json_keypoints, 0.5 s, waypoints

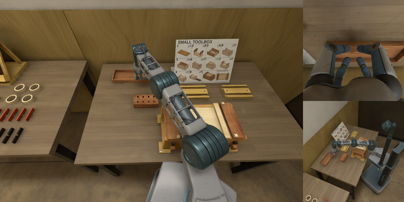R 642 515 878, 28 11 -95, 36 91 21, 35, tips 0 -27 157, 27 0 158, 0 27 158, -27 0 157. Base. Head 22 54. Camera 8 191 1546, 54 22 -81, 37 -93 0
{"arm": {"points": [609.0, 501.9, 992.5, 632.0, 490.1, 872.1, 652.1, 540.5, 883.8], "thumb": [0.0, -27.2, 157.4], "index": [27.2, 0.0, 157.7], "middle": [0.0, 27.3, 157.6], "ring": [-27.1, 0.0, 157.2]}, "base": [0.0, 0.0, 0.000], "head": [0.383, 0.943]}

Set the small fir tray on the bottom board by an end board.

{"arm": {"points": [610.0, 504.0, 970.1, 634.8, 492.9, 850.0, 654.6, 543.2, 862.2], "index": [27.6, 0.0, 157.7], "middle": [0.0, 27.2, 157.5], "ring": [-27.2, 0.0, 158.0]}}
